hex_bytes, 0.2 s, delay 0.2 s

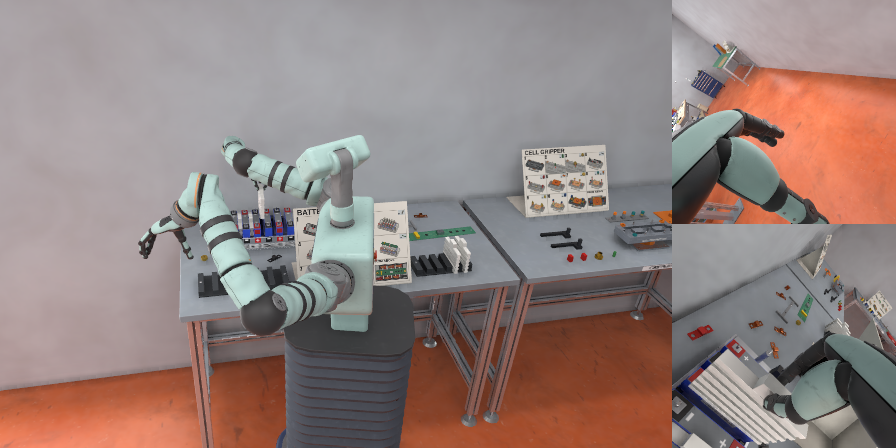R -250 1053 1970, 0 100 0, 99 0 17, 2, tips 12 30 104, 13 52 105, 6 38 53. L -354 760 1088, -1 100 0, 100 1 -7, 81, tips 13 10 103, 18 -89 104, 3 -90 105. Base. Camera 1287, 2 52 85, 100 -4 0

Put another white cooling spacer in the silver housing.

800800800800800800FFF8008008008008008008008008008007FA802800800800000800800800800800800800800800800800800
